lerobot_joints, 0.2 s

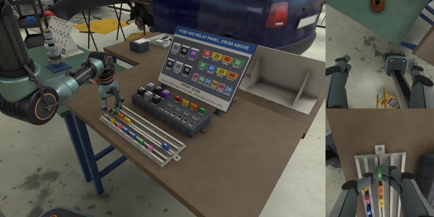R joints -5 -6 96 -8 -85 25, 411 -216 900, 9 -4 -100, 89 -44 10, 3, tips 0 -11 145, 12 9 146, -12 9 146. L joints 23 21 92 21 -114 91, 514 361 1083, 0 0 -100, 0 -100 0, 126, tips 0 75 145, 12 -74 147, -12 -74 147. Torso joints 931. Base. Camera -226 -625 1442, 78 23 -59, 29 -96 1
{"right_j1.pos": -5.0, "right_j2.pos": -5.6, "right_j3.pos": 95.6, "right_j4.pos": -7.9, "right_j5.pos": -85.4, "right_j6.pos": 25.5, "right_grip.pos": 2, "right_thumb_x.pos": 0.0, "right_thumb_y.pos": -11.0, "right_thumb_z.pos": 145.1, "right_index_x.pos": 11.5, "right_index_y.pos": 8.9, "right_index_z.pos": 146.2, "right_middle_x.pos": -11.5, "right_middle_y.pos": 9.2, "right_middle_z.pos": 146.3, "left_j1.pos": 22.6, "left_j2.pos": 21.1, "left_j3.pos": 91.6, "left_j4.pos": 21.4, "left_j5.pos": -114.1, "left_j6.pos": 90.6, "left_grip.pos": 100, "left_thumb_x.pos": 0.0, "left_thumb_y.pos": 75.1, "left_thumb_z.pos": 145.4, "left_index_x.pos": 11.5, "left_index_y.pos": -74.1, "left_index_z.pos": 146.5, "left_middle_x.pos": -11.5, "left_middle_y.pos": -74.1, "left_middle_z.pos": 146.5, "t1.pos": 931.4, "forward.pos": 0.0, "left.pos": 0.0, "turn_left.pos": 0.0}

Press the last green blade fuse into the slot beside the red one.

{"right_j1.pos": -5.0, "right_j2.pos": -5.6, "right_j3.pos": 95.9, "right_j4.pos": -8.0, "right_j5.pos": -85.6, "right_j6.pos": 25.4, "right_grip.pos": 0, "right_thumb_x.pos": 0.0, "right_thumb_y.pos": 19.0, "right_thumb_z.pos": 126.1, "right_index_x.pos": 11.5, "right_index_y.pos": -15.8, "right_index_z.pos": 132.5, "right_middle_x.pos": -11.5, "right_middle_y.pos": -14.5, "right_middle_z.pos": 132.7, "left_j1.pos": 22.6, "left_j2.pos": 21.1, "left_j3.pos": 91.6, "left_j4.pos": 21.4, "left_j5.pos": -114.1, "left_j6.pos": 90.7, "left_grip.pos": 100, "left_thumb_x.pos": 0.0, "left_thumb_y.pos": 75.2, "left_thumb_z.pos": 145.4, "left_index_x.pos": 11.5, "left_index_y.pos": -74.1, "left_index_z.pos": 146.5, "left_middle_x.pos": -11.5, "left_middle_y.pos": -74.1, "left_middle_z.pos": 146.5, "t1.pos": 931.4, "forward.pos": -0.1, "left.pos": -0.1, "turn_left.pos": 0.0}
